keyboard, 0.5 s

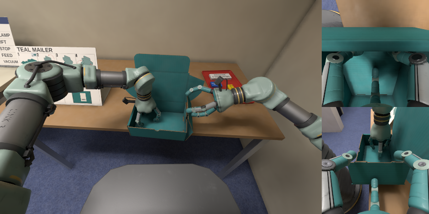R 122 384 362, -91 41 9, 29 46 84, 88, tips 0 -53 147, 45 26 146, -45 24 147. L -68 522 405, 0 100 0, -40 0 91, 60, tips 0 38 147, 33 -19 147, -33 -19 147. Base. Head -1 47. Camera 1340, 0 73 68, 100 0 0

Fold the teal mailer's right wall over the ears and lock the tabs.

R> a4 r4 w1 i1 j12 middle 0 1 0 L> z2
